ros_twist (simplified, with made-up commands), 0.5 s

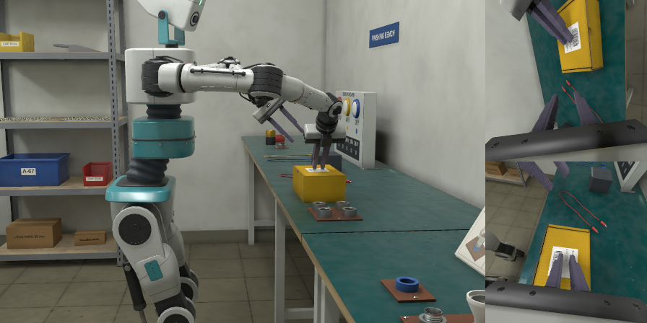R 559 13 109, -1 58 -81, 100 2 0, 16. L 504 175 197, 70 2 -72, -72 -2 -70, 40. Base. Camera 215 -1751 393, 5 99 -15, 100 -5 0

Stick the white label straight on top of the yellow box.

right_twist: {linear: {x: -0.001, y: -0.038, z: -0.024}, angular: {x: 0.00, y: 0.00, z: 0.00}}
right_gripper: {position: 0.016}
left_twist: {linear: {x: 0.000, y: 0.000, z: 0.000}, angular: {x: 0.00, y: 0.00, z: 0.00}}
left_gripper: {position: 0.040}
cmd_vel: {linear: {x: 0.000, y: 0.000}, angular: {z: 0.000}}
